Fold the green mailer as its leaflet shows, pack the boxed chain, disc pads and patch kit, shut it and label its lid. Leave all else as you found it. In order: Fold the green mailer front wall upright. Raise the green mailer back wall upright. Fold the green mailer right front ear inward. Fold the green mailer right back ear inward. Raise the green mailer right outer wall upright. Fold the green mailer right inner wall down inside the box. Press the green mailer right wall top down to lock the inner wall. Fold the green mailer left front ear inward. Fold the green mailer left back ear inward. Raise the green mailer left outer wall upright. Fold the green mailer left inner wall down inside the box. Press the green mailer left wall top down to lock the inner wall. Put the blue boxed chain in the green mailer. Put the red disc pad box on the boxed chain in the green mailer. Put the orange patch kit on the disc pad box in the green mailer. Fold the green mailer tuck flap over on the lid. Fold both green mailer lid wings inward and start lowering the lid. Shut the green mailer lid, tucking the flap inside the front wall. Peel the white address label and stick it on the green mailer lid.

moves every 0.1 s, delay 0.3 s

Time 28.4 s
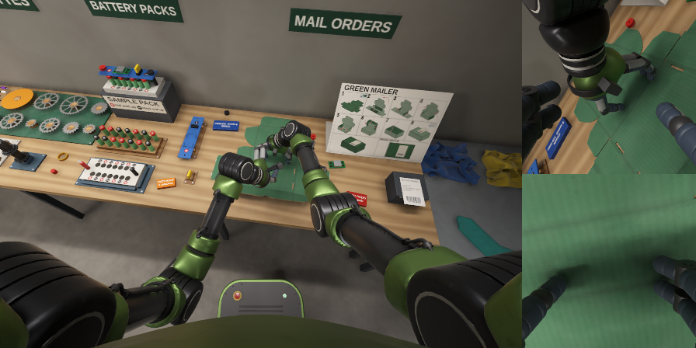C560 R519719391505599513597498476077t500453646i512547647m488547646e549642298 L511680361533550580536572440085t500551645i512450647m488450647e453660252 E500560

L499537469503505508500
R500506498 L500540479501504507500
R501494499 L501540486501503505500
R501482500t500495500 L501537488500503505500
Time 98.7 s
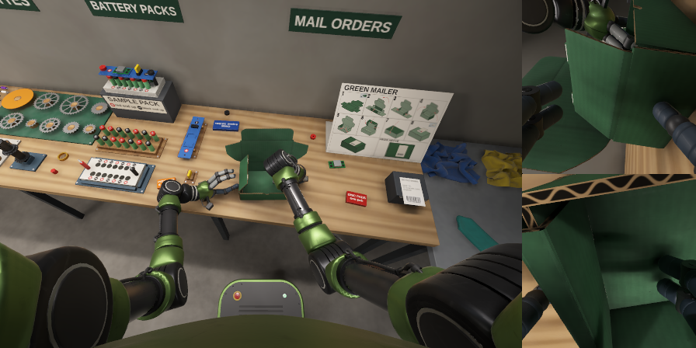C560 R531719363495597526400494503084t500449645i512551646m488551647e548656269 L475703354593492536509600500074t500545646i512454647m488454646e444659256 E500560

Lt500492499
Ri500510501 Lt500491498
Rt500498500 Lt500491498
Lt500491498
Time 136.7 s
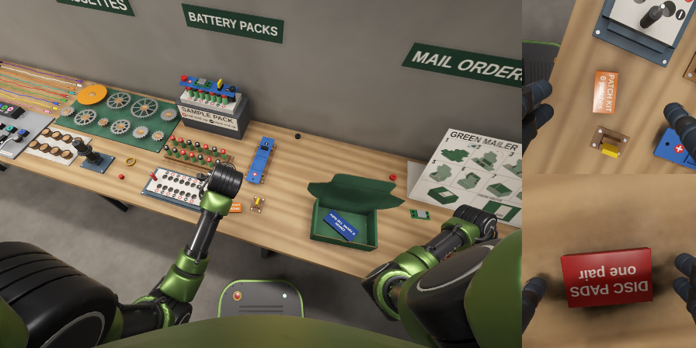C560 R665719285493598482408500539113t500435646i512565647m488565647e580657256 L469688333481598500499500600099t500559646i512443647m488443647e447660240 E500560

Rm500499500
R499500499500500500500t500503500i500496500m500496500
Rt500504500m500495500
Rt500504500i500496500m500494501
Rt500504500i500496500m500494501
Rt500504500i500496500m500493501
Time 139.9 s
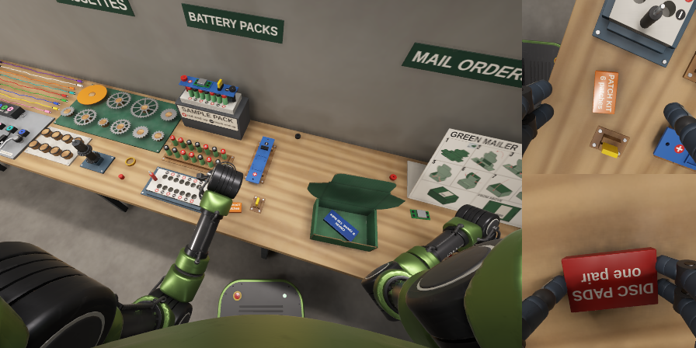C560 R666715285492598483408500539074t500456645i512547646m488548647e580657256 L469688333481598500499500600099t500559646i512443647m488443647e447660240 E500560

R447484516502487503500
R436481519501484503500
R431477520500483503500
R430476520499484502500
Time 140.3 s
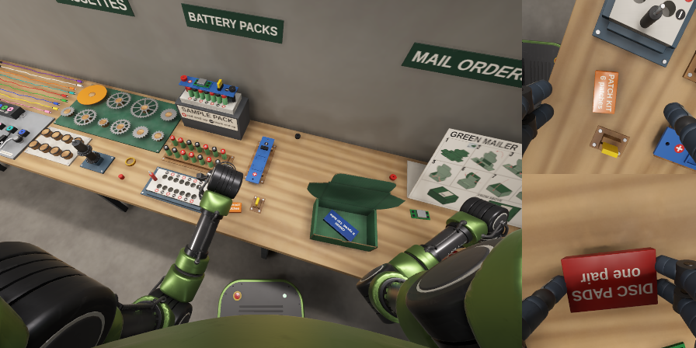C560 R660705287492598483406499535074t500456645i512547646m488548647e575658254 L469688333481598500499500600099t500559646i512443647m488443647e447660240 E500560

R430479520499484499500
R429483520501483496500
R428486519505481494500
R427489518509479493500
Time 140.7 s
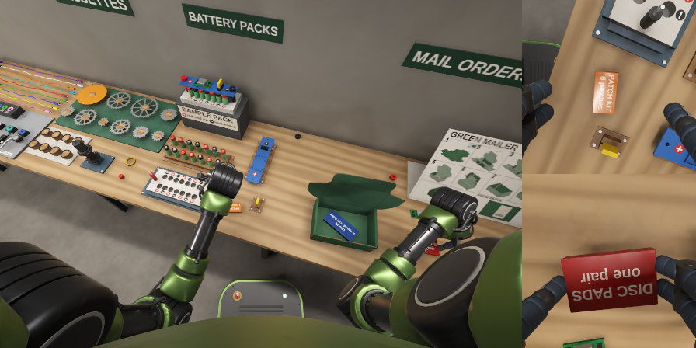C560 R637698294493598482401496515074t500456645i512547646m488548647e563660247 L470688333481598500499500600099t500559646i512443647m488443647e448660240 E500560

R426493519510478495500
R427497522508479498500
R432501527501483502500
R439504530493488504500
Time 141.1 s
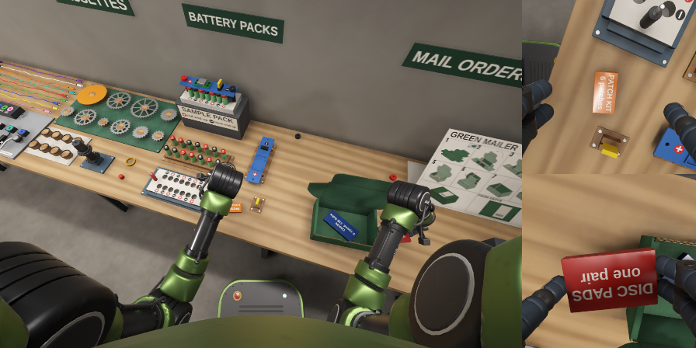C560 R611693301505599486400503492074t500456645i512547646m488548647e553659232 L470688333481598500499500600099t500559646i512443647m488443647e448660240 E500560

R453508527490494504500
R467513521491497503500
R483527511
R494540503
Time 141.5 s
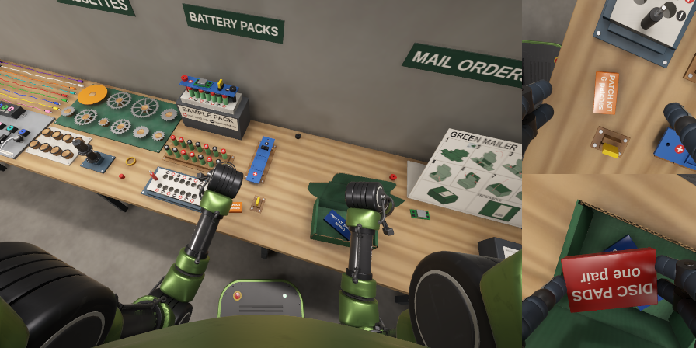C560 R587692310508599490405505471074t500456645i512547646m488548647e557659227 L470688333481598500499500600099t500559646i512443647m488443647e448660241 E500560

R499547498
R501545497
R500533499
R500520500
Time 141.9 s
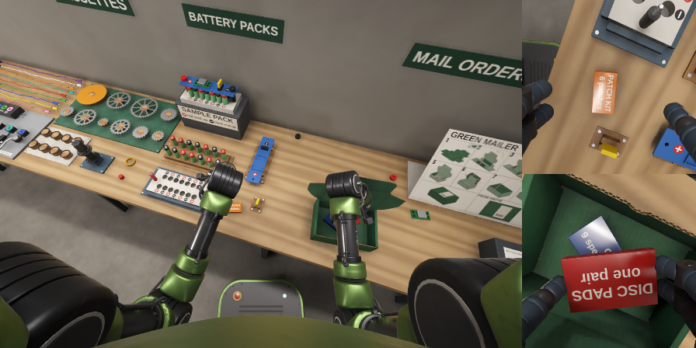C560 R579701314506598482405500468074t500456645i512547646m488548647e559660233 L470689333481598500499500600099t500559646i512443647m488443647e448660239 E500560

R500509500
hold
hold
hold
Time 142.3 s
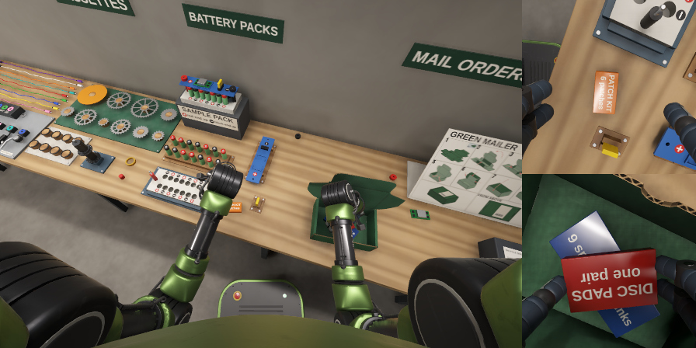C560 R579714314506598482405500468074t500456645i512547646m488548647e559660233 L470688333481598500499500600099t500559646i512443647m488443647e448660240 E500560

hold
Rt500508500i500488500m500497500
Rt500503500i500496500m500499500
Rt500499500i500501500m500501500
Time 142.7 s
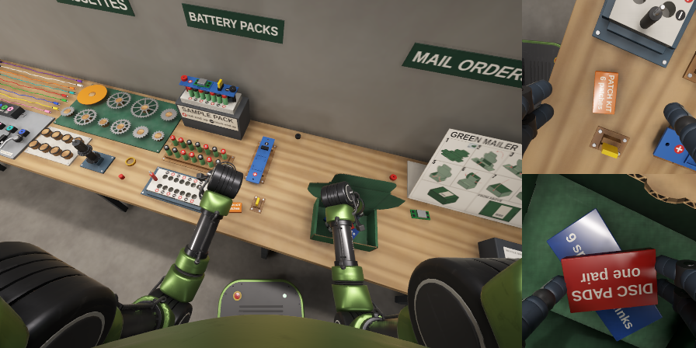C560 R579715314506598482405500468074t500456645i512546646m488548647e559660232 L470688333481598500499500600099t500559646i512443647m488443647e448660240 E500560

Rt500498500i500502500m500502500
Rt500497500i500503500m500503500
Rt500496500i500504500m500504500
Rt500493500i500505500m500505500
Ri500502500m500502500
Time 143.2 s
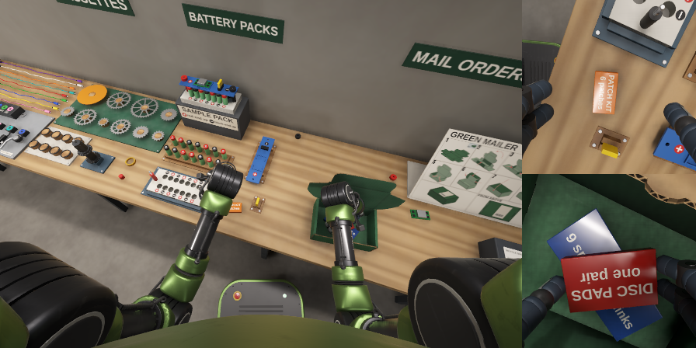C560 R579715314506598482405500468078t500454645i512548646m488549647e559660232 L470688333481598500499500600099t500559646i512443647m488443647e448660240 E500560

Ri500501500
Rt500499500m500499500
R499498499
R499492499
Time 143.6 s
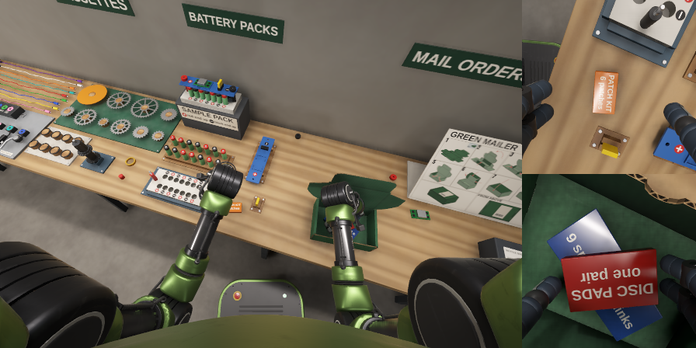C560 R579715314506598482405500468088t500447645i512553647m488553647e559660232 L470688333481598500499500600099t500559646i512443647m488443647e448660240 E500560

R500482499
R500465499
R500451499
R500447499
R499453499
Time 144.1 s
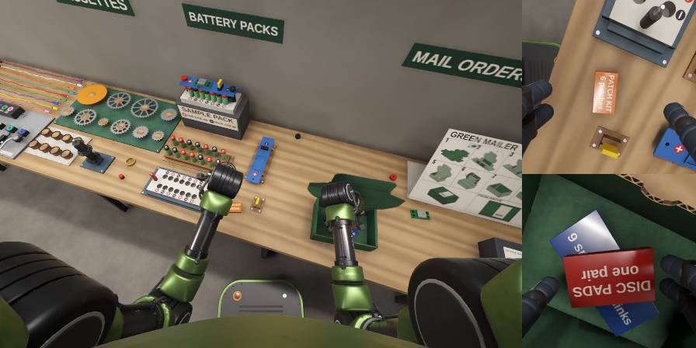C560 R579712314506598482405500468089t500446645i512553647m488553647e559660232 L470688333481598500499500600099t500559646i512443647m488443647e448660240 E500560

R499470499
R500486499
hold
R500499499
